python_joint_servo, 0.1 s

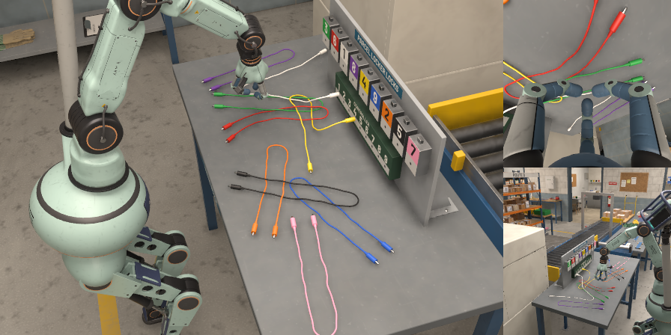R joints -10 12 110 15 43 -111, 427 133 947, 6 23 -97, -35 92 19, 17, tips 0 -16 133, 14 8 132, -14 8 133. Torso joints 218. Base. Camera 71 -1322 2088, 16 70 -70, 96 -28 -6
arm.servo_j([-0.179, 0.207, 1.928, 0.268, 0.756, -1.939])
arm.gripper.move(0.017)
arm.move_thumb(0.000, -0.016, 0.133)
arm.move_index(0.014, 0.008, 0.132)
arm.move_middle(-0.014, 0.008, 0.133)
torso.move(0.218)
base.move(0.000, 0.000, 0.000)

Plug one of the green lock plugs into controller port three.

arm.servo_j([-0.199, 0.321, 1.812, 0.343, 0.990, -1.756])
arm.move_thumb(0.000, -0.017, 0.132)
arm.move_middle(-0.014, 0.008, 0.132)
